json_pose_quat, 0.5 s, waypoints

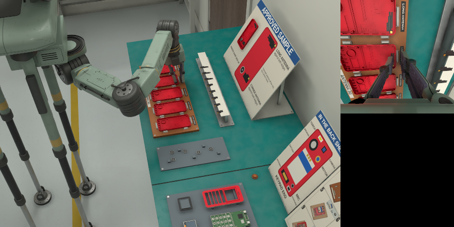R 640 7 31, 12 0 -99, 99 0 12, 19. Base. Camera 423 -1399 1203, 9 71 -70, 98 -17 -5
{"arm": {"position": [0.640, 0.007, 0.031], "rotation": [0.042, 0.706, 0.706, 0.043], "gripper": 0.019}, "base": [0.000, 0.000, 0.000]}

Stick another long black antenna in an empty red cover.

{"arm": {"position": [0.643, 0.008, 0.048], "rotation": [0.032, 0.748, 0.661, 0.050], "gripper": 0.022}}
